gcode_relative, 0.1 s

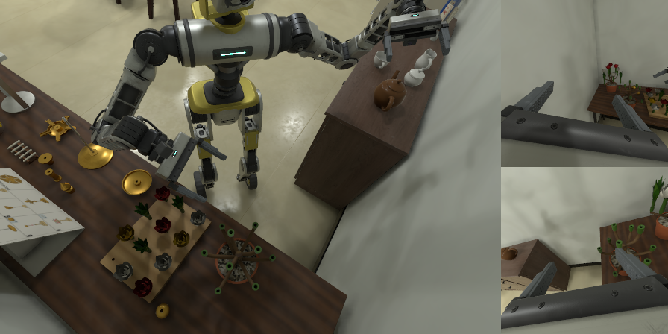R 447 -134 363, 46 75 -47, 79 -59 -16, 110. L 319 421 560, 91 -41 -10, -42 -83 -36, 110. Base. Camera 733 -157 918, -45 20 -87, 26 96 8

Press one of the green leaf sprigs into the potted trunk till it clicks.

T1 G91 G1 X2.7 Y-18.8 Z-13.9 A-3.1 B-0.1 C0.1 S70.0
